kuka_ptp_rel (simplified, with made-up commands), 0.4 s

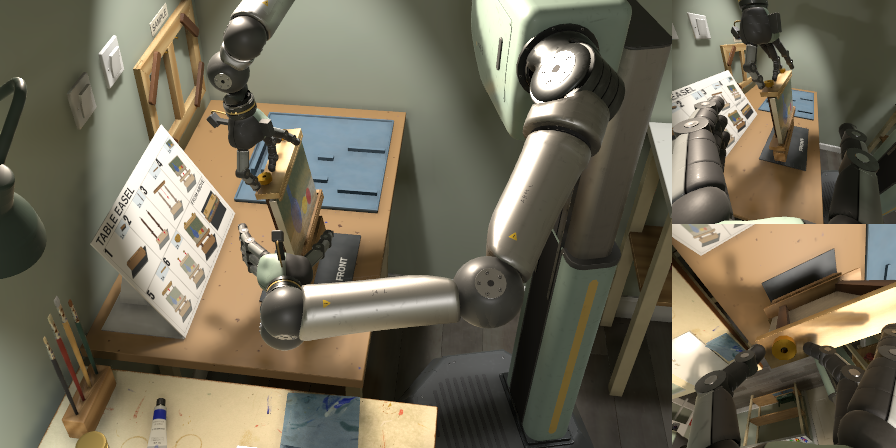R joints 111 3 -130 76 -58 40 -72, 566 -32 338, -18 5 -98, -56 -83 6, 44, tips 0 -31 145, 23 102 129, 0 30 146, -23 102 129. L joints 45 49 -45 70 -78 52 98, 535 189 356, -7 -99 -15, -100 7 -1, 126, tips 0 76 145, 23 -74 147, 0 -74 147, -23 -74 147. Torso joints 930. Base. Camera 540 1180 1249, -7 -75 -66, -99 12 -3

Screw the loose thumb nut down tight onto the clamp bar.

R: PTP_REL {A1 0.11, A2 -0.04, A3 -0.01, A4 -0.08, A5 -0.15, A6 0.09, A7 -44.65}
R: GRIP(43.8)
L: PTP_REL {A1 0.00, A2 0.02, A3 0.05, A4 0.05, A5 -0.01, A6 -0.01, A7 0.05}
